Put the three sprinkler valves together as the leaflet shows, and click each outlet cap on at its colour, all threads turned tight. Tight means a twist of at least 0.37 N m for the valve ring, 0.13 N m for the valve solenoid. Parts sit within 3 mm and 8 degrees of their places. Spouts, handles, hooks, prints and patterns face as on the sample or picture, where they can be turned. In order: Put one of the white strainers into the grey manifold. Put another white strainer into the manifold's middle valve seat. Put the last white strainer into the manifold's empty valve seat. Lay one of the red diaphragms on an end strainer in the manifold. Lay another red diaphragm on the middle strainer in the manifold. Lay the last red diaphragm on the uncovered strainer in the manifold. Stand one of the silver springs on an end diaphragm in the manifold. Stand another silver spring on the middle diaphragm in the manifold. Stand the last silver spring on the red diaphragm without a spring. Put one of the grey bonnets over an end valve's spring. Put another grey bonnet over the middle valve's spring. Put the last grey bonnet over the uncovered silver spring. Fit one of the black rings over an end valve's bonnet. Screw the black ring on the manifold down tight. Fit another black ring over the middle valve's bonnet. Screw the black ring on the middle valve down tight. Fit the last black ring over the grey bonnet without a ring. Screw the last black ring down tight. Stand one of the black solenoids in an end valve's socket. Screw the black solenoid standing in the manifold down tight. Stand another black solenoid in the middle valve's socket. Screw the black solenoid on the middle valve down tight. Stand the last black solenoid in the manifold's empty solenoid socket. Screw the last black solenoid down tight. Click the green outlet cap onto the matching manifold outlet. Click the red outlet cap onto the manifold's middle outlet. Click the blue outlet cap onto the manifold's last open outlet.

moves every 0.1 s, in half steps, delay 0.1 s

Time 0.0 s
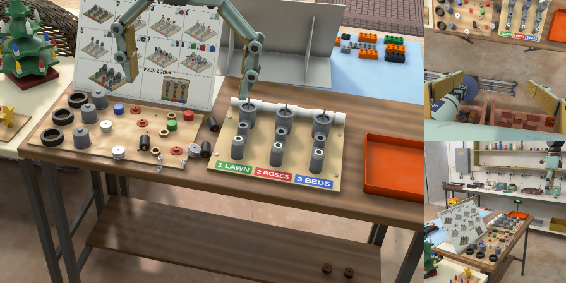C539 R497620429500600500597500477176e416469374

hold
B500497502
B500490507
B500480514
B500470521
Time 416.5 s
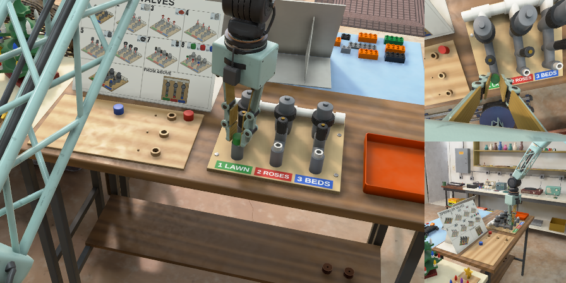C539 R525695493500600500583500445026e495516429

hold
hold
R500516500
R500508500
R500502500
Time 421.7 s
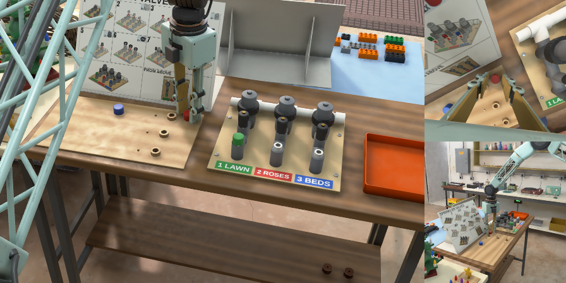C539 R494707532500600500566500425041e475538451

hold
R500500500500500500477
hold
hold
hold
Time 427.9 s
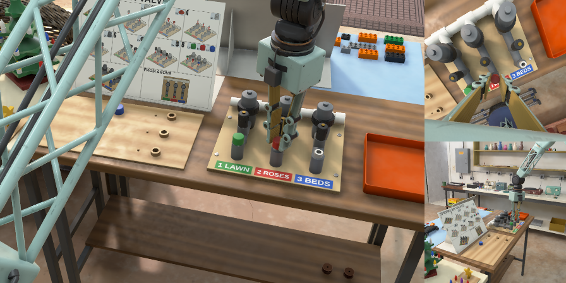C539 R548692487500600501567501425026e509517422

R499506497
R499508497
R499508497
hold
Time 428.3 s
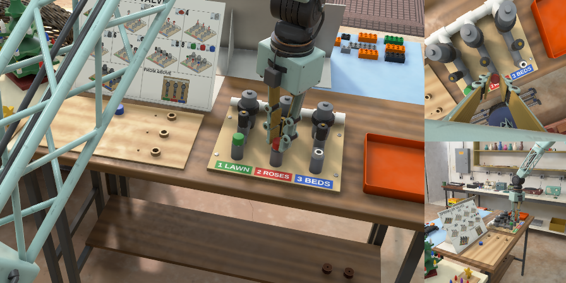C539 R548693487500600501567500425026e509517423

hold
hold
R499508497
R499516497
R499520497
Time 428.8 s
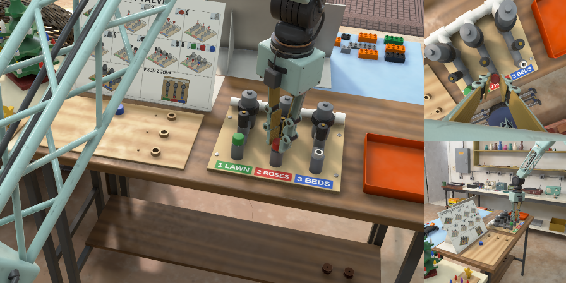C539 R548694487500600501567501425026e509518423

R499520497
R499524497
R499528497
hold
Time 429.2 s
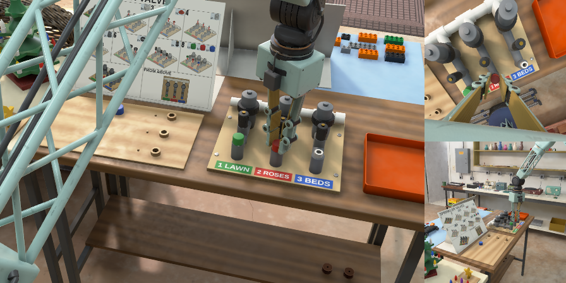C539 R548695487500600501567501425026e510519424

hold
hold
R499514497
R499506497
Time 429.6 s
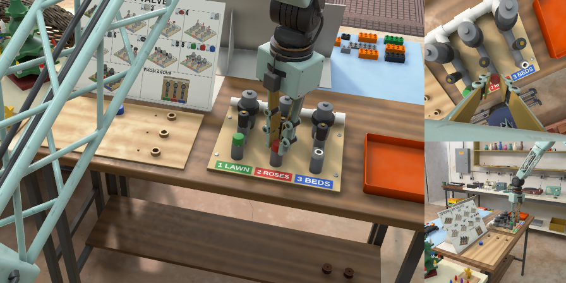C539 R548696487500600500567500425026e510519424

R499500497
R499496497
R499494497
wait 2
R500500500500500500500
hold
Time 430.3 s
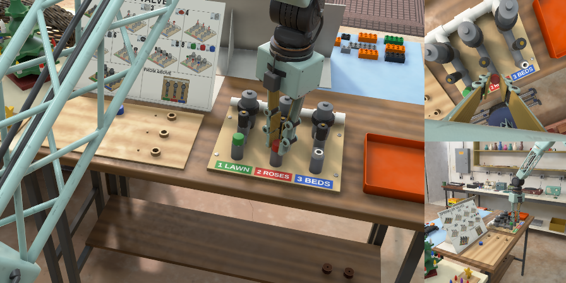C539 R548696487500600500567500425026e510519424

hold
hold
R500500500500500500515
hold
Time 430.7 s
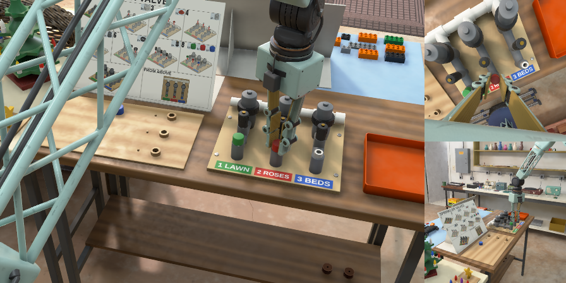C539 R548696487500600500567500425026e510519424

hold
hold
hold
hold
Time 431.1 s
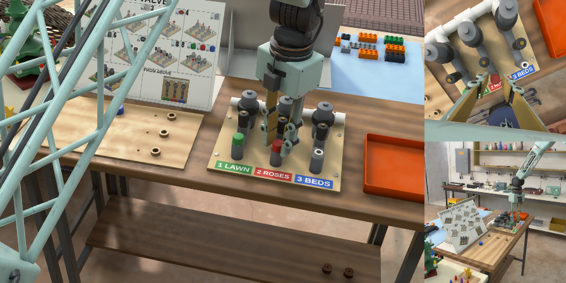C539 R548696487500600500567500425041e510519424

R500494500
R499484497
R499466497
R501448498
R496438502
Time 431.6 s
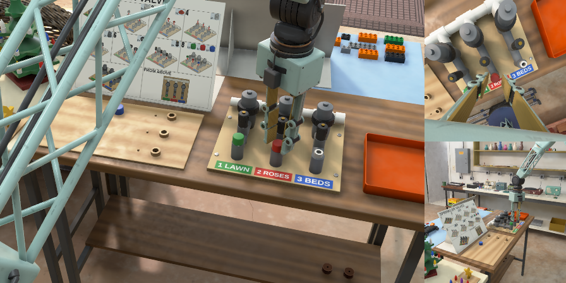C539 R548692487500600500567500425041e509517422

R482442509
R458456520
R430470535
R412484544
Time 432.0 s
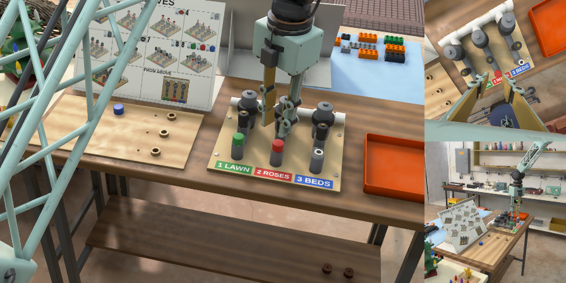C539 R544681489500600501567500425041e504509419

R403494551
R400500551
R399504550
R400510551
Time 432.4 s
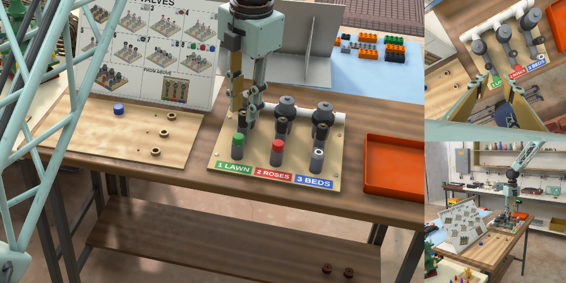C539 R525678498501600500566499425041e491508424

R402512549
R402516549
R403520548
R404520549
